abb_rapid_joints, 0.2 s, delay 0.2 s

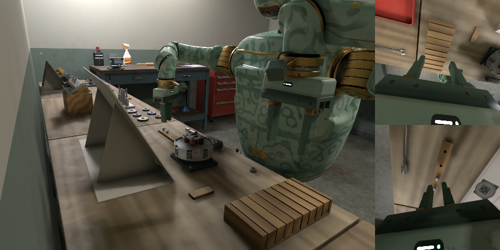R joints 127 76 -118 139 -120 99 -89, 361 -300 71, 1 0 -100, 86 50 1, 22. L joints 121 64 -88 132 149 -121 -70, 385 254 178, 1 0 -100, 0 -100 0, 60. Torso joints 230. Base. Camera 764 516 342, -50 -81 -31, -86 52 2
T_ROB_R: MoveAbsJ [126.7,76.1,-117.7,139.0,-120.4,99.0,-89.0], vmax, fine, tool0;
T_ROB_R: g_MoveTo 22.1;
T_ROB_L: MoveAbsJ [120.7,64.2,-88.3,131.7,148.6,-120.7,-69.9], vmax, fine, tool0;
T_ROB_L: g_MoveTo 60.1;
Set_torso [229.9];
Set_base [0.0,0.0,0.0];

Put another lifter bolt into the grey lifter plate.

T_ROB_R: MoveAbsJ [119.9,74.0,-121.0,138.1,-124.9,91.4,-83.6], vmax, fine, tool0;
T_ROB_L: MoveAbsJ [119.5,64.1,-89.0,131.5,146.7,-119.5,-70.9], vmax, fine, tool0;
Set_torso [236.7];
